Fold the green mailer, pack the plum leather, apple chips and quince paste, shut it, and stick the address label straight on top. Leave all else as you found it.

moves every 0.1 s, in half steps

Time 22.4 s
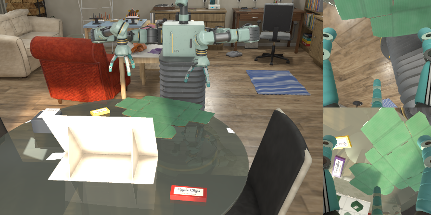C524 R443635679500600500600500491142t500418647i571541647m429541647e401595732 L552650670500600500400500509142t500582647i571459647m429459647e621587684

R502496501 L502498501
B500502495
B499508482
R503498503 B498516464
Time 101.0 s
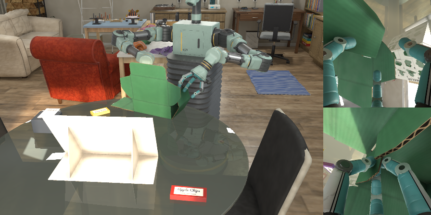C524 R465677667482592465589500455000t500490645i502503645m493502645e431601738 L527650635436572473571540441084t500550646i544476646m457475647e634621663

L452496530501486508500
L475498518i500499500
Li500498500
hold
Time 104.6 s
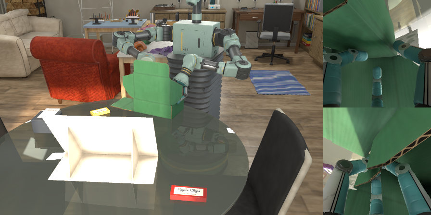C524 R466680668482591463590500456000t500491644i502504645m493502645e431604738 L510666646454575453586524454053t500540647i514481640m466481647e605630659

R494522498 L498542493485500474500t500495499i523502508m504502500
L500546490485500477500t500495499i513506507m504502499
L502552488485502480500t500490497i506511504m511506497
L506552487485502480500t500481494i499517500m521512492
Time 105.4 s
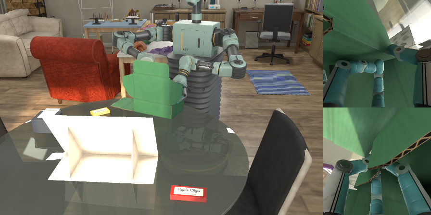C524 R466680668482591464590500456000t500490644i502504645m493502645e431604738 L512669645463574444586505450023t500528644i489485630m488498636e600630659

R495492496 L506554489494504492500
L506556489495504493500
R498494496 L509558486496504492500
L510560485498504493500t500480492i511516504m511501499
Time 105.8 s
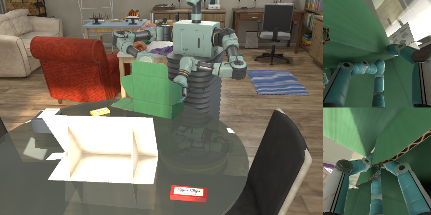C524 R465679668482592464590500455000t500490645i502503645m493502645e431603738 L512670645462571441585503448024t500527645i487485631m487498636e601631659

L511562483498504493500t500484495i515514507m507498502
L512564482498504493500t500489496i519511509m502496504
R499502494 L499502494500500500500t500493498i524509511m497493506
Lt500497500i529506514m493490508
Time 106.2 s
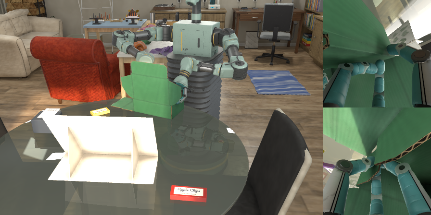C524 R465678668482592464590500456000t500490645i502503645m493502645e431603738 L512670644460570441585503447025t500527645i486485631m487498637e603632659

Lt500498500m493490507
L501508498t500496499m497494503
Lt500494498i521507508m501499500
Lt500493498i519508507m503501499
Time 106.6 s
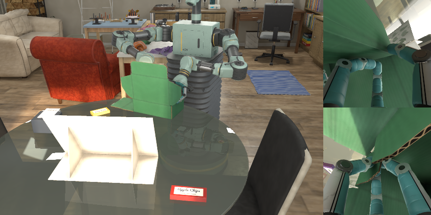C524 R465678667482592464590500455000t500490645i502503645m493502645e431602738 L511668644460571441585505448029t500528646i494485636m481489644e602631659

Lt500487497i512512506m509505498
L502498501500500500500t500486496i511512505m509505497
hold
Lt500486495i510513503m507503497
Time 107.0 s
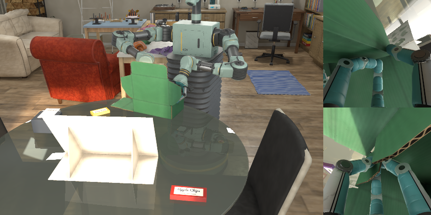C524 R465678667482592464590500456000t500490645i502503645m493502645e431602738 L512668644460571441586506449021t500526646i495488637m486494643e602631659

Lt500485495i507511502m507502497
Lt500484494i505512501m509502496
L500498503500500500500t500483494m509502496
Lt500483493i503512500m511502495
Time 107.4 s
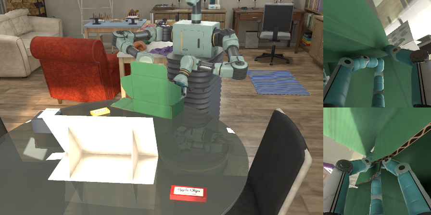C524 R465678667482592464590500455000t500490645i502503645m493502645e431602738 L512667643460571441586506449017t500524646i495490637m487497642e602631659

Ri472481472m530484473 Lt500482493i502511499m511502495
Ri473481472m529484473 Lt500482492i501511498m512502494
Rm528484473 Lt500482492i500511497m513502494
R499504504495498503500t500519489i478484479m524487480 Lt500488494i501504499m507501496
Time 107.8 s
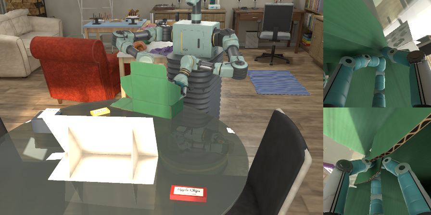C524 R465678667482592464589500455000t500490645i502503645m493502645e431602738 L512667643460571441586506450007t500516644i496494637m489502641e602630659

R496504505486494507500t500514493i484487486m519491487 Lt500508501i519492507m491491503
R493506505478492511500t500511495i487490490m515493490 L498508506t500524504i539482510m471480507
R492506504473490511500t500509496i490491492m513495492 L498510506501504498500t500531505i545479510m466477507
R492508504470488511500t500507497i491492494m511496494 L502510504504504498500t500530502i547480508m473480504
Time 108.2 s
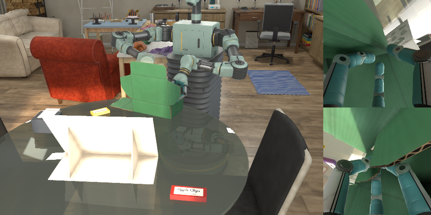C524 R464678668479587455591500458000t500490645i502504645m492503646e429604741 L511666643460570441586506449039t500534647i508487641m469488647e602630659

R490508502470488511500t500506498i493493495m510496495 L502508504506504499500t500517500i551481503
R490508500471488513500t500505498i494493495m509496495 L502504504509502502500i553483500m496493499
R488508498471490513500i494493496m509497496 L502500507509502505500i555484498
R490510497475490511500t500504498i494494496m508497496 L502502507512500507500i554486497
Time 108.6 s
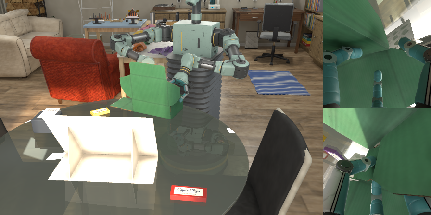C524 R463678668478577440594500465000t500490645i503505646m492503646e426610746 L511664643457571444585511449077t500550647i527473643m456476647e604629659

R489512494484494507500t500504499 L502504507517500511500i551489495
R491512492t500503499i495494496m507497496 L502510507520500514500i546492494m501499500
R490514490m507497497 L502512507523500516500i542495494
R490514490i495494497 L502516507522500518500
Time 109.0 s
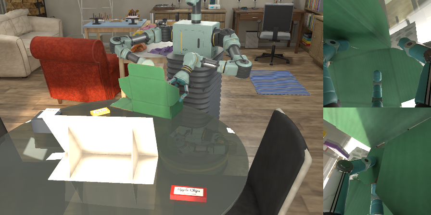C524 R462680666477572434594500467001t500489646i503505646m491504646e425614748 L511662644451572451584524451092t500550647i549464643m456475647e608629659

R492514488 L501514506522500518500i531501496
R493512489 L501514506522500518500i525504497
R493512489 L501512506522500518500i519508499
R494510492 L502510504516500516500i512511500
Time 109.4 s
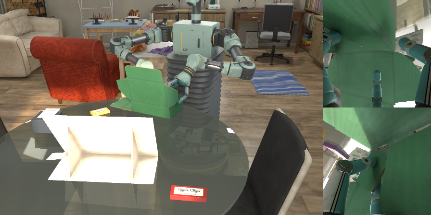C524 R461681665477572434594500467001t500490645i503505647m491504647e425615747 L511663644444572459581539456100t500550647i563463643m457474647e613632660

Li505513501
R497506497 L502506504i500513501
Li496514501
Li493515501
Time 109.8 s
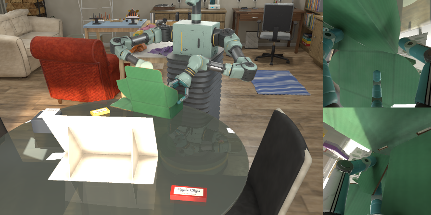C524 R460682664477572434594500467001t500490645i503505647m491504647e425615747 L510663645439571464578547459098t500550647i564469645m457474647e615633661

Li490516501
Li488516501
Li486516500
Li487515500
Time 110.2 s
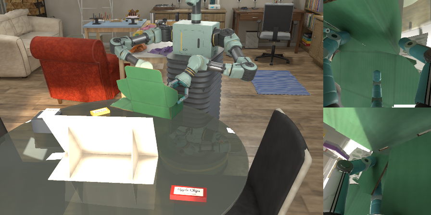C524 R460682664477572434594500467001t500490645i503505647m491504647e425615747 L510664646439571464578547459091t500550647i554475646m457474647e615633661

Li488514499
L504502495i491511499
L504494495i493509499
L503488497i496507499
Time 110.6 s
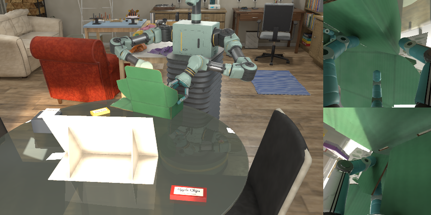C524 R460682664477572434594500467001t500490645i503505647m491504647e425615747 L510664645439571464578546459081t500551647i542483646m457474647e615633661

L504480498i499505500
L503480500498500499500i499499500
Li501496501
Li502494501
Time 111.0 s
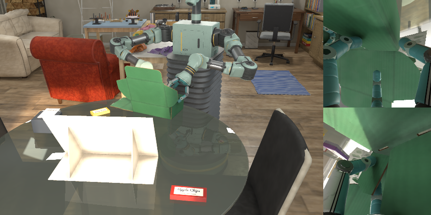C524 R460682664477572434594500467001t500490645i503505647m491504647e425615747 L511661645440571463579545458079t500551647i539485646m457474647e615631660

Li504494501
Li505495500
Li505494500
Rt500503499i496495497m506498497 Li504494500
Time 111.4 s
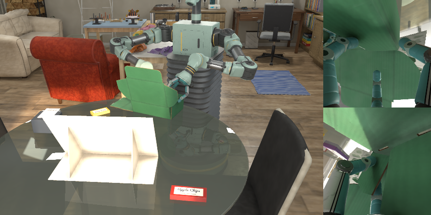C524 R460682664477572434594500467001t500490645i503505647m491504647e425615747 L511661645440571463579545458083t500551647i542479646m457474647e615631660

R499502502t500501500i499498499m502499499 L497502503i503495500
Rt500499500i501500500m499500500 L496506505i503496500
R499500504t500498500i502501500m498501500 L495506506
Rt500497500i503502500m497502500
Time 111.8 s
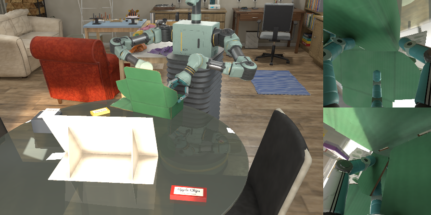C524 R460682664477572434594500467004t500488646i504506647m490504647e425615747 L510662645440571463579545458085t500551647i544474646m457474647e614632660

R506492515492502504500t500497500
R511484525485504506500i502501500 L500498503
R515482533478506508500t500499500i506502500m499501500 Li502500501
R514484530475506508500t500501501i506501500
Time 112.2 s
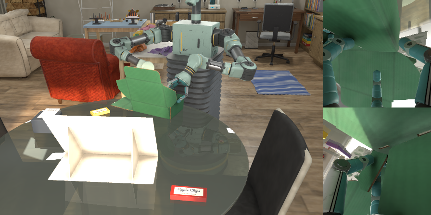C524 R461681667474568431594501466010t500485646i507507647m487506647e425617749 L510662645440571463579545458086t500551647i545473646m457474647e614632660

R510496519479506506500t500502500m500501500 Li501502501
R505506507
R498514496493502502500 Li500502500
R496518489 Li500502500
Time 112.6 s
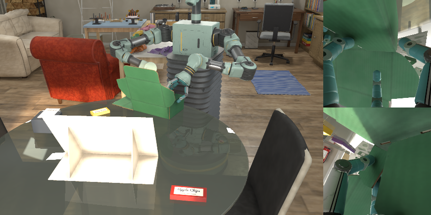C524 R461679668471562427593500463012t500486646i512508647m488507647e424621750 L510662646440571463579545458086t500551647i545473647m457474647e614632660

R493520486 Li499503500
R493520486e508512491
R493520486
R495518488
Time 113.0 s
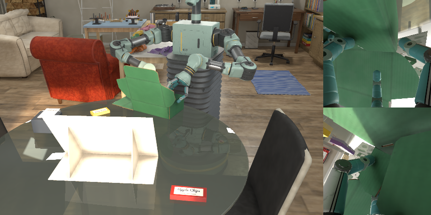C524 R460681666472563427593500463012t500486646i512508647m488507647e425620749 L510662645440571464579545458085t500551647i544474647m457474647e614632660

R496514492
hold
Li499503499
hold
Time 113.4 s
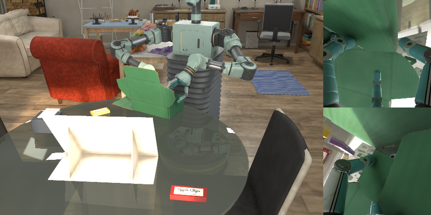C524 R459682664471563427593500463012t500486646i512508647m488507647e425620749 L510662645440571463579545458085t500551647i544474647m457474647e614632660

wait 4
L502498501
L503498500i501501501
hold
Li502501501
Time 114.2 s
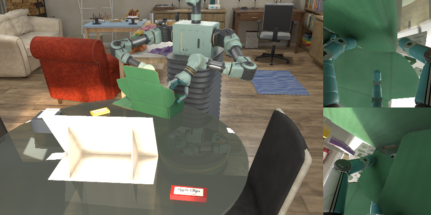C524 R459682664471562427593500463012t500486646i512508647m488507647e425620749 L510662645440571463579545458084t500551647i543475647m457474647e614632660

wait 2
Rt500499501i496497500m505497500
hold
Rt500499500m505497499
Ri495497499m506497499
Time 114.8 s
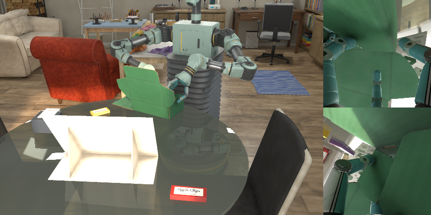C524 R459682664471562427593500463008t500485647i509506647m492504647e425620749 L510662645440571463579545458085t500551647i543475647m457474647e614632660

Ri495497500 Li502501500
hold
Rt500505498i494496496m506497496
Rt500511495i487493490m513494491 Li502501499
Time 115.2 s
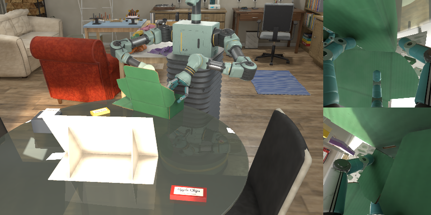C524 R459682664471562427593500463004t500485646i507503648m494502647e425620749 L510662645440571463579545458085t500551647i543475647m457474647e614632660

Rt500516492i482490485m519491486
hold
hold
Ri483491488 Li501500500
